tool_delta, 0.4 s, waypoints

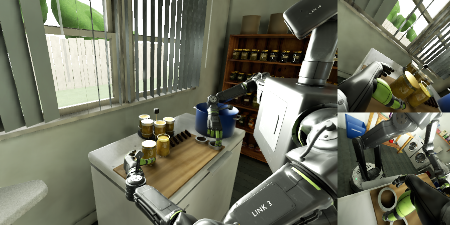R 282 475 898, -1 100 0, 1 0 -100, 83, tips 15 -2 125, 24 96 126, 6 96 125, -10 40 66, -22 39 59. L -96 457 686, 44 21 88, 89 1 -45, 88, tips 15 4 125, 21 -98 126, 4 -99 125, -13 -98 122, -28 -98 105. Base. Camera 527, 1 34 94, 100 -4 0

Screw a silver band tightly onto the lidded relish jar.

R501500525500500500490t500507500i499496500m500495500r500499499l500500500 L506500545500499499489t500496500i500505500m500506500r500505500l500503502 B500500500
